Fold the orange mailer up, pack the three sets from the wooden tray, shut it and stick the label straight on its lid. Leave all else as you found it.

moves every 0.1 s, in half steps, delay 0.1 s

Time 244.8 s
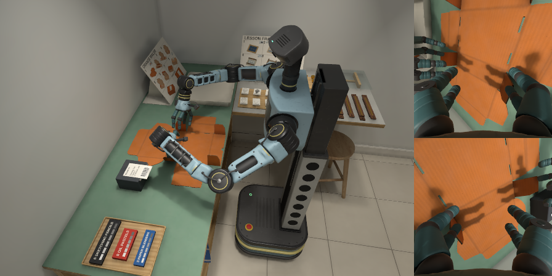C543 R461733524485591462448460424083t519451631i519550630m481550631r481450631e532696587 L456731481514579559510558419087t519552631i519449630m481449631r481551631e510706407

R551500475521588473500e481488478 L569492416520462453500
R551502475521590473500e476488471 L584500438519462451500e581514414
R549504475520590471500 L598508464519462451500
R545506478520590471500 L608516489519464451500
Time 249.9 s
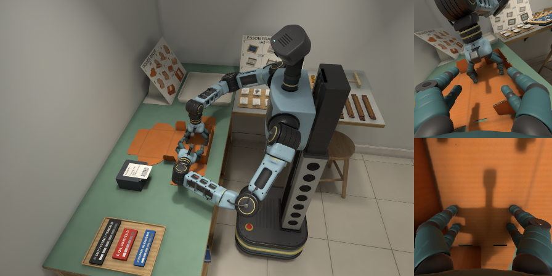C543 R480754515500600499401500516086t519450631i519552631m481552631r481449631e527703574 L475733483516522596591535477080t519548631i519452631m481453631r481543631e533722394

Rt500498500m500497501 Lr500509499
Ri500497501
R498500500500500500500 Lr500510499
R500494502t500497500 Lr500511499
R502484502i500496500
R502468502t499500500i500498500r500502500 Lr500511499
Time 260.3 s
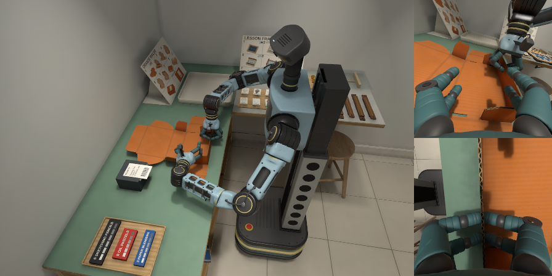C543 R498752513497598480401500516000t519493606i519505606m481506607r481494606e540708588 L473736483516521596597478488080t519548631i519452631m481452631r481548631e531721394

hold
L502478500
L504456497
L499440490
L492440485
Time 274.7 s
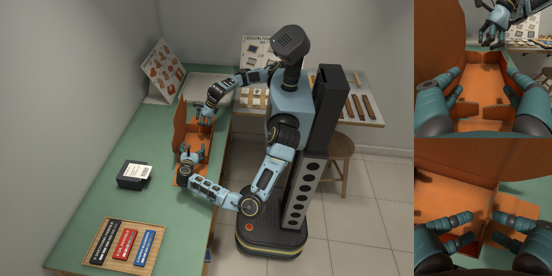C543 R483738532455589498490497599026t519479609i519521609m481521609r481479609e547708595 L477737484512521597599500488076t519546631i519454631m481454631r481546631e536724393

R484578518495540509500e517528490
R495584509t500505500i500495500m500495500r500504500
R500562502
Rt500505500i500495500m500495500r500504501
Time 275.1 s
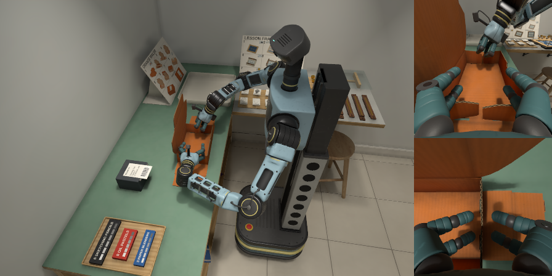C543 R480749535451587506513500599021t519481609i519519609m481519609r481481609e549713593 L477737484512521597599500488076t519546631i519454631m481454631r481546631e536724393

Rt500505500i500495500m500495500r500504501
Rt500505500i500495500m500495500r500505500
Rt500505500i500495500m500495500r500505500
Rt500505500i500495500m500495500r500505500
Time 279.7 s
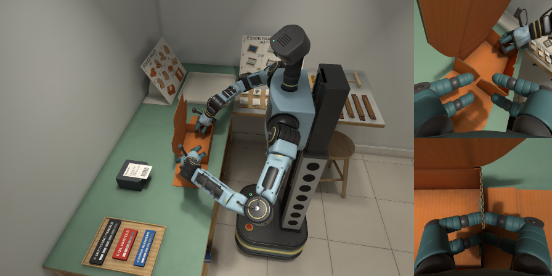C543 R480753535450587506513500599000t519494606i519506605m481506606r481494606e551715593 L474735469492555583583458536023t519520608i519480608m481479609r481520608e538705376

L494520485458454447500
L494520485458452447500
L494520485458452447500
L494520485458452447500
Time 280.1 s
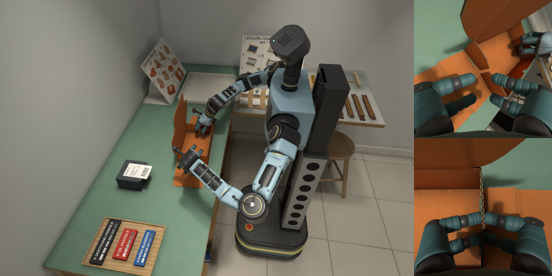C543 R480753535450587506513500599000t519494606i519506605m481506606r481494606e551715593 L473738467492574567557448564022t519519609i519481609m481481608r481519609e533703378

L494520487458452447500
L494520487461456449500
L497514490471468464500
hold
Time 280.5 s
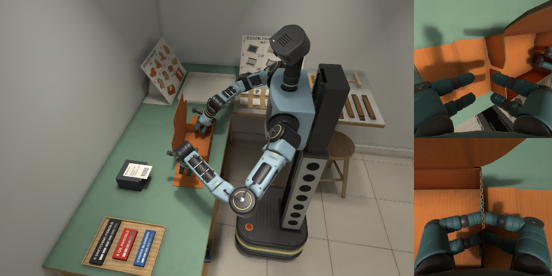C543 R480753535450587506513500599000t519494606i519506605m481506606r481494606e551715593 L473742464501588547523454586023t519520609i519480609m481480609r481520609e525704384

L500502500491492491500
hold
hold
hold
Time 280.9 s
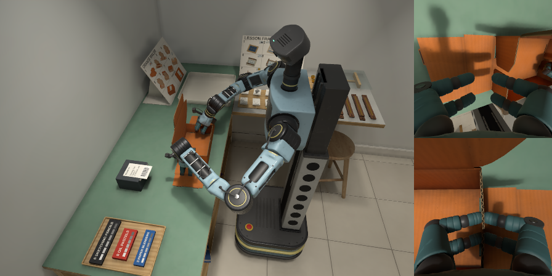C543 R480753535450587506513500599000t519494606i519506605m481506606r481494606e551715593 L472743463506591540511459591023t519520609i519480609m481480609r481520609e522704387

L496510468494500501500
L493520436486500504500
L489530409480502505500
L489538403478502505500
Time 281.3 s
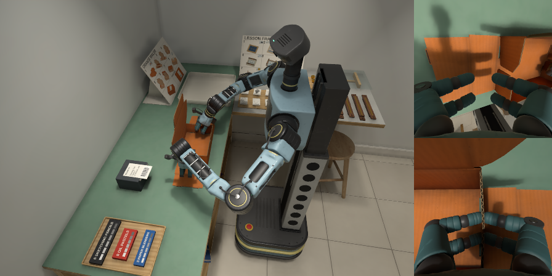C543 R480753535450587506513500599000t519494606i519506605m481506606r481494606e551715593 L472744459505592538512462592023t519520609i519480609m481480609r481520609e523703386

L491556418480500503500
L494572440484500502500
L497566464
L500550482
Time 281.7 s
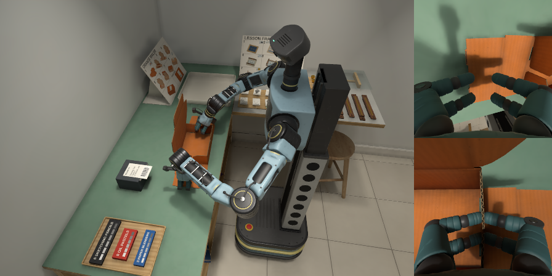C543 R480753535450587506513500599000t519494606i519506605m481506606r481494606e551715593 L470752445504596528513472595023t519520609i519480609m481480609r481520609e527702382

L499530494
L500518502
L502510514
L503506524
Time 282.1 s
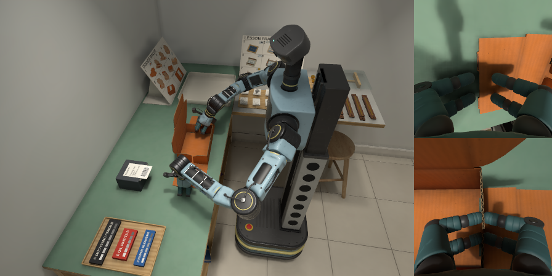C543 R480753535450587506513500599000t519494606i519506605m481506606r481494606e551715593 L470759443503596526513474596023t519520609i519480609m481480609r481520609e528703382

L504504528502500500500e489502510
L504502526506500499500i500499501m500499501
L502500518518500498500i500498501
L502496516530500496500
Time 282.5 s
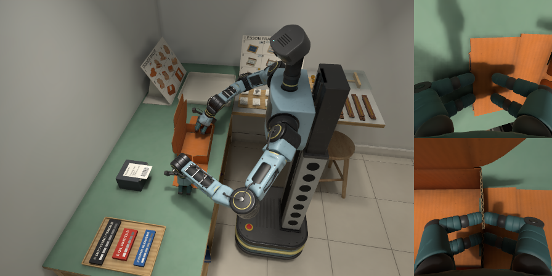C543 R480753535450587506513500599000t519494606i519506605m481506606r481494606e551715593 L470759446503596526513473596023t519520609i519480608m481480608r481520609e527703383

L502494512538500495500
L502490512542500494500i500501501m500501501
L501484510540500495500i500502501m500502501
L502478512534500495500i500503501m500503501
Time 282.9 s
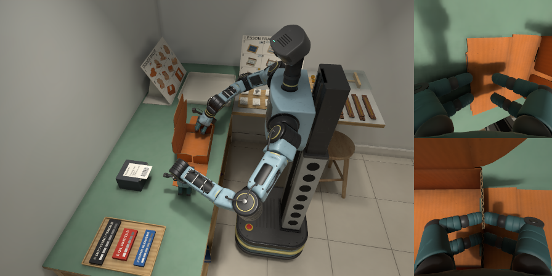C543 R480753535450587506513500599000t519494606i519506605m481506606r481494606e551714593 L470758447505591542512458590026t519520609i519478609m481477609r481520609e530703380

L502470514526500496500i500504500m500505500
L502464516520500499500i500506499
L503460522516500498500i500507498m500508498
L504460530512500498500i500508497
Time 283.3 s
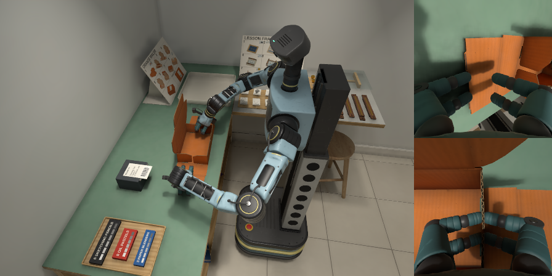C543 R480753535450587506513500599000t519494606i519507605m481506606r481494606e551714593 L470754447507583555511444582028t519520609i519475611m481475611r481520609e532702378

L505462534510500499500i500508497m500509497
L505468538508502499500i500508497m500509498
L505480534m500507499
hold
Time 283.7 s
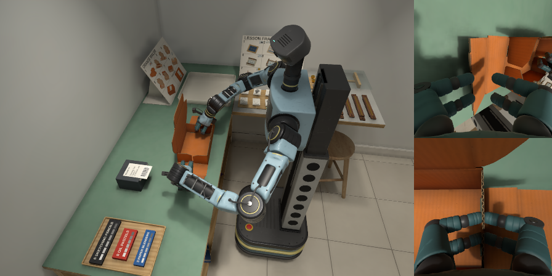C543 R480753535450587506513500599000t519494606i519507605m481506606r481494606e551714593 L471747450507580559510440579022t519520609i519481608m481481607r481520609e532701378

L502500516504500499500i500501502m500501502
Li500498503m500498503
Li500496504m500496504
Li500495505m500495505
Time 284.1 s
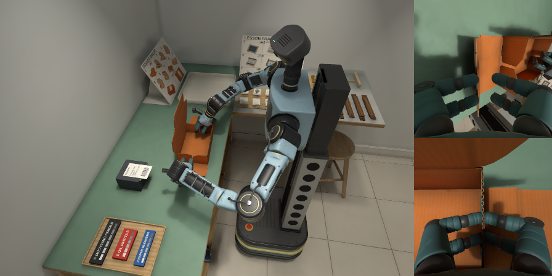C543 R480753535450587506513500599000t519494606i519506605m481506606r481494606e551715593 L471745452508579561511439578017t519520609i519486605m481486605r481520609e531702378

L501504510i500494505m500494506
Li500493505m500494506
Li500493505m500493506
Li500493505m500493506
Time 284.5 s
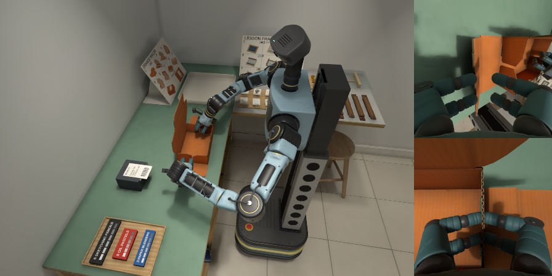C543 R480753535450587506513500599000t519494606i519506605m481506606r481494606e551715593 L471745451508579561511439578020t519520609i519483607m481484607r481520609e531701378

Li500494505
Li500495504m500495505
hold
hold
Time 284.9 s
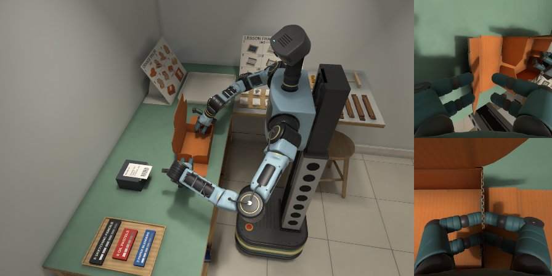C543 R480753535450587506513500599000t519494606i519507605m481506606r481494606e551714593 L471745451508579561511439578024t519520609i519479609m481479609r481520609e531701378

L501510510500500500500i500497503
L499520494488500502500i500498503
L497534478476500501500
L495554466464500503500i500499502m500500503
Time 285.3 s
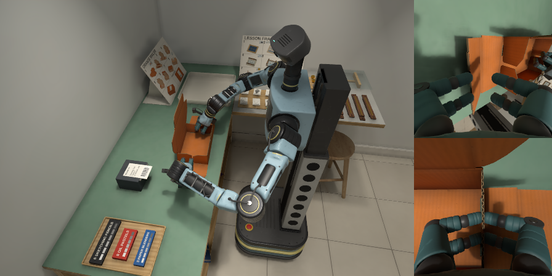C543 R480753535450587506513500599000t519494606i519506605m481506606r481494606e551715593 L471745451507580559511440580026t519520609i519477610m481478610r481520609e531701378

L495566462460500505500i500501501
L496562470464500505500i500503499m500503499
L498546486474500504500i500503497m500503497
L501526510492500501500
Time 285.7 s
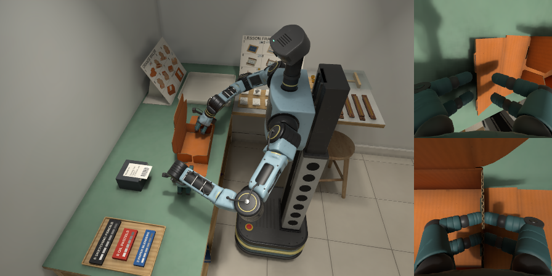C543 R480753535450587506513500599000t519494606i519506605m481506606r481494606e551715593 L470755445506590543512457589026t519520609i519477612m481477613r481520609e530702379

L504510528510500499500t500503500i500499498m500499497r500502500
L506498542524500499500
L507490548532500498500t500504500i500496500m500495500r500504500
L507484550534500495500t500503500i500496500m500495500
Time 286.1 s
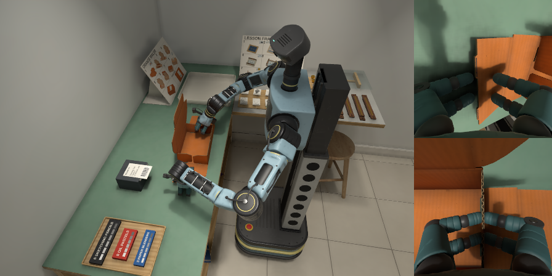C543 R480753535450587506513500599000t519494606i519506605m481506606r481494606e551715593 L470758447506590543512456589027t519522609i519479609m481479609r481521609e530703381

L507476550534500495500t500504502i500494502m500494502r500504502
L506462544532500496500i500497502m500497502
L505448540530498496500t500503503i500497503m500497503r500504503
L505432536530498498500
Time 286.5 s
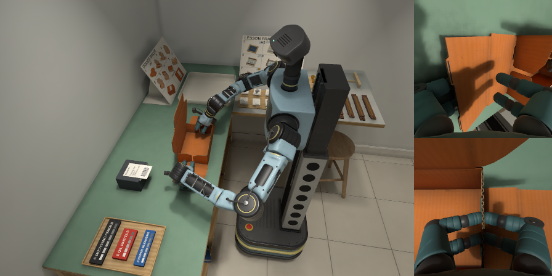C543 R480753535450587506513500599000t519494606i519506605m481506606r481494606e551715593 L472754455508581558511441580036t519526611i519474610m481474610r481525610e531705381

L505422536530496500500t500504503i500495504m500495504r500505504
L505418540531494504500i500495504m500495504
L506418544533490506500e514488484
L507426550534484510500t500501501i500497502m500497502
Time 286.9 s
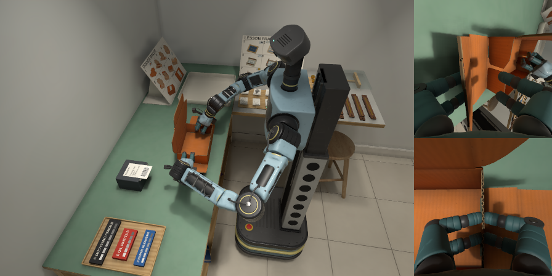C543 R480753535450587506513500599000t519494606i519506605m481506606r481494606e551715593 L472743461507570571509429570044t519530614i519469615m481469614r481530614e532705380

L508436555534480511500
L508450559532476514500i500501500
L508462561530474514500i500502499m500500501
L506474560526474513500m500501500
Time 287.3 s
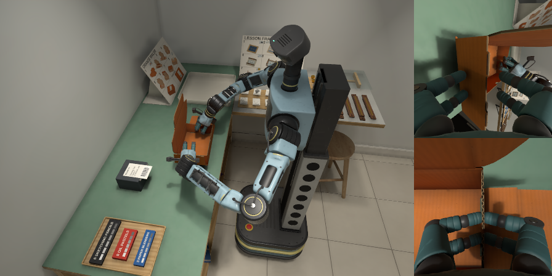C543 R480753535450587506513500599000t519494606i519506605m481506606r481494606e551715593 L473732469496557582508418557048t519531615i519467616m481467616r481531615e535703377

L506482558520474513500t500497497i500504496m500499500r500497497
L503492552510476513500t500497499i500505499m500505499r500495499
L501500548500480512500t500492497i500511496m500513495r500489495
L498506541491484511500t500488494i500518492m500522490r500482491
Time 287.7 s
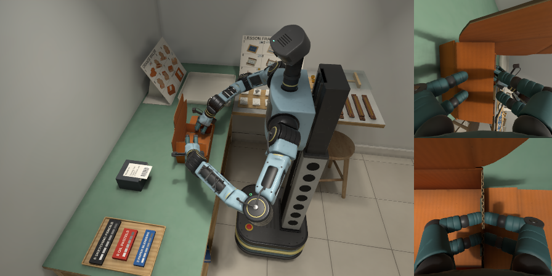C543 R480753535450587506513500599000t519494606i519506605m481506606r481494606e551715593 L474728478480547586506413548042t519529613i519471614m481468616r481529614e538704376

L496510533483486510500t500488493i500518490m500521489r500482489
L495512525477490511500t500491492i500513489m500514488r500488490
L495512519473492510500t500504501i500492502m500491502r500509503
L492510513469494508500i500488505m500484506
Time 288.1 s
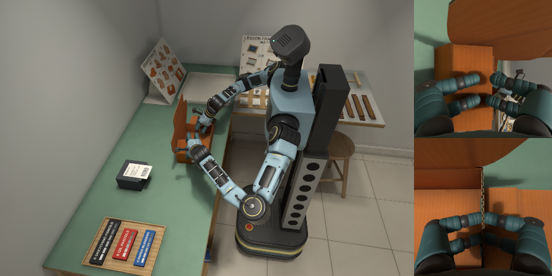C543 R480753535450587506513500599000t519494606i519506605m481506606r481494606e551715593 L473729483471551581508417555010t519516607i519490605m481490604r481510604e535706378

L491510509465494509500t500503502i500491505r500511506
L491512507461494509500m500489506r500503502
L491514505459494510500t500496500i500503500m500498504r500497500
L490514503457494510500t500498499i500505498m500502501r500495498
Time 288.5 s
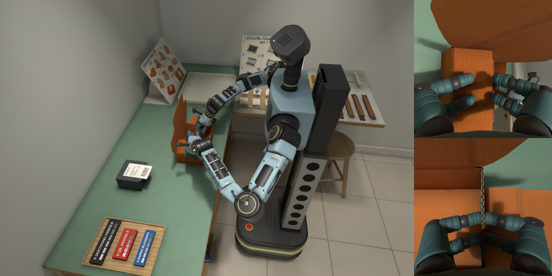C543 R480753535450587506513500599000t519494606i519506605m481506606r481494606e551715593 L472731485466563570510428569024t519520609i519480609m481480606r481521609e530707382

L488514502455494510500t500494496i500511493m500510496r500489493
L490510501453496512500t500491494i500515490m500514492r500485490
L490508501451496513500i500511493m500511494r500489494
L494504501453496512500t500498499i500503499m500503499r500497500
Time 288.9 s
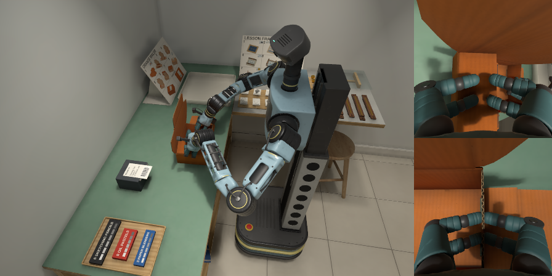C543 R480753535450587506513500599000t519494606i519506605m481506606r481494606e551715593 L470733485460575553511447584008t519514606i519490603m481488604r481511603e524708388

L494504501455496512500t500505502i500491506m500493505r500508506
L496504499461498511500t500511503i500483508m500485507r500516508e461490542
L496504499467498511500t500507503i500487506m500489506r500514508
L496504499477498509500t500509502i500488504m500489504r500519508
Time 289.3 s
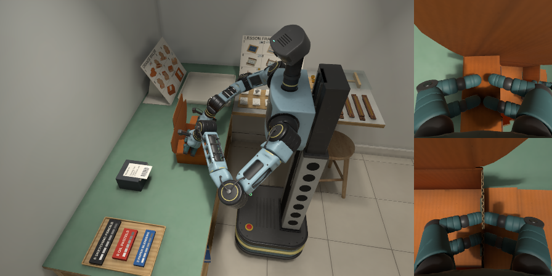C543 R480753535450587506513500599000t519494606i519506605m481506606r481494606e551715593 L469734484454582533513469594013t519517607i519487606m481486606r481511603e517708396

L496504501485498508500t500505501r500517506
L496504501493498507500t500505502i500494503m500494503r500519507
L498504500t500503502i500496502m500496502r500515505e505512505
L500504498501498506500t500503503i500496503m500496503r500515506e512518500
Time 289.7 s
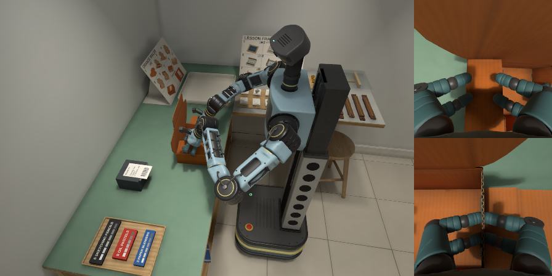C543 R480753535450587506513500599000t519494606i519506605m481506606r481494606e551715593 L469734483449583524513480597033t519525610i519476610m481476610r481525609e515707399

L500504498505498505500t500505504i500495504m500495504r500517506e518522498
R504516501 L499504496507498505500t500505504i500495504m500494504r500518505
R504514501 L499504496511500505500t500507505i500492506m500491506r500522505e525522489
R504510501 L499506492513500504500t500506505r500520504
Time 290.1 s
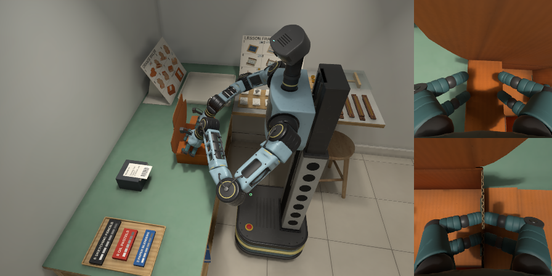C543 R480753535450587506513500599000t519494606i519506605m481506606r481494606e551715593 L468734483447581525513479597043t519530614i519471614m481470614r481533616e517710398

R504508501 L501504490517498506500t500507506i500492507m500492507r500521505e537526479
R504506501 L503506490523498505500t500505505r500515503e547528473
R504502501 L505508489527498502500m500497504r500510502e557534472
R504500501 L505510491530498500500t500501502r500495500e560536478
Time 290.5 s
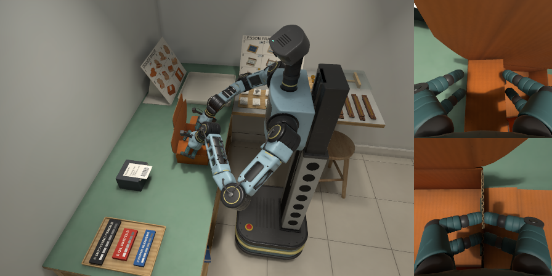C543 R480753535451587506513500599000t519494606i519506606m481506606r481494606e551715593 L468735482445577531513470595061t519539621i519462621m481461621r481550624e522713395

R504498501 L503512495530498500500t500497497i500503497m500503497r500486495e558536484
L502512500524500499500t500495499i500506499m500506499r500483501e550532493
L501512504518500500500t500491499i500513498m500513498r500480501e536528501
L501510504512500498500t500489499i500515498m500517498r500482501
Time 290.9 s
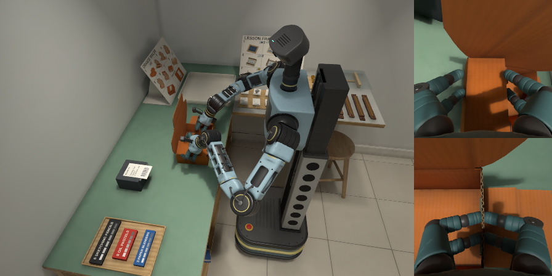C543 R480752535451587506513500599000t519494607i519506607m481506606r481493606e551715593 L468736481445572543512456589060t519539621i519463621m481461621r481541622e531719392

Li500511498r500487499
Lt500489498r500489499
hold
Lt500490498
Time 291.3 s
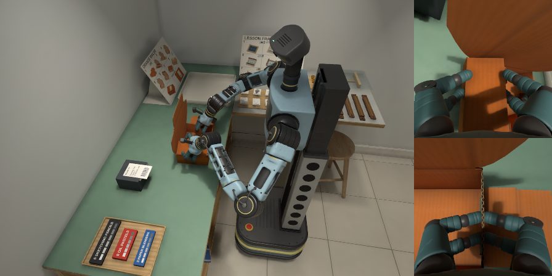C543 R480752535451587507513500599000t519494607i519506607m481506606r481493606e551714593 L468736481445570546512452587045t519538622i519477619m481461621r481535625e533721392

hold
Lt500491499i500499501m500516498r500491499
R502504500
R502508500
Lm500517498
R502508502 Li500501500r500490499
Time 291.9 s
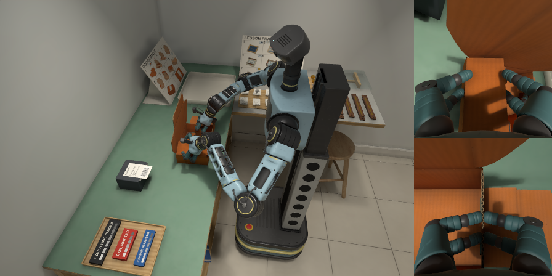C543 R480752535451587507513500599000t519494607i519506607m481506606r481493606e551715593 L468736481445570546512452587045t519537622i519476620m481461621r481534625e533721392

R502508502t500511491i500484485r500515488 Lt500490498i500501499r500490498
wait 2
R502510502 L501506504t500495499m500509499r500495499
L503502506504498499500t500500499m500500499r500501500e509512507
L505498505506498499500t500502504i500498505m500498504r500502504e511514509
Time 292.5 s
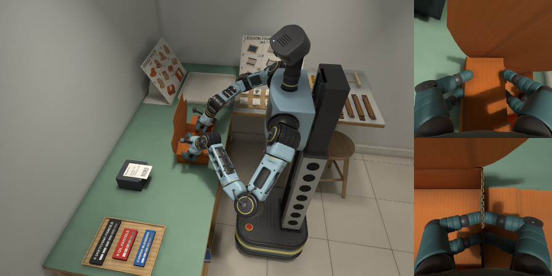C543 R480753535451587506513500599000t519494607i519506606m481506606r481493607e551715593 L468736481445570546512452587043t519537621i519477619m481460621r481534624e533721392

R502510502 L507494507t500501502i500499503m500500502r500501502
L507488505510500499500t500503506i500498507m500499506r500501506
L506486503516502496500t500501502i500500502m500502502r500499502e518510500
L506486497525502494500t500510508i500488509m500495508r500509505
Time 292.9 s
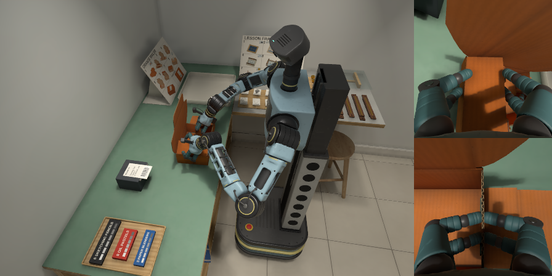C543 R480753535451587506513500599000t519494607i519506606m481506606r481493607e551715593 L469735482446569548512449585048t519539626i519475624m481456625r481537629e534722393

L505486493533502493500t500511506i500483507m500495507r500511502
L502488488541502492500t499510505i500482505m500496507r500509501
L500490484545502492500t499502501i500487501
L497494480549504491500t500498499i500492500m500502502
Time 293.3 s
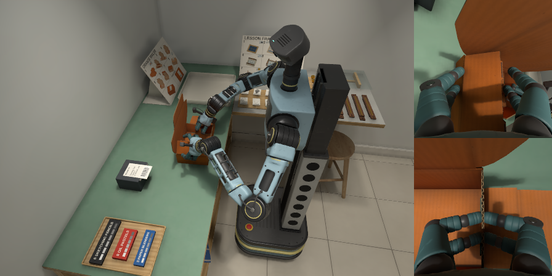C543 R480753535451587506513500599000t519494607i519506606m481506606r481493607e551715593 L470733481449561561510434574076t519551632i519459632m481448632r481546631e540723390

L497496480549504491500m500504501r500501500
L497498480549504491500t500499499i500497500m500505500r500501500
L497500480545502492500m500506500
L496500482541502492500
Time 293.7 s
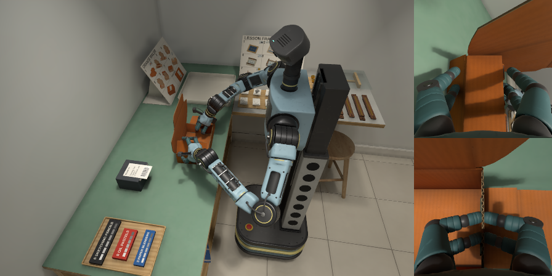C543 R480753535451587506513500599000t519494607i519506606m481506606r481494607e551715593 L470732478454545576508416554079t519548631i519453631m481448633r481547631e548721384

L496500486536502495500m500506500
L497500490526500496500m500506499e515498494
Lm500506499
L500500500506500499500m500505499
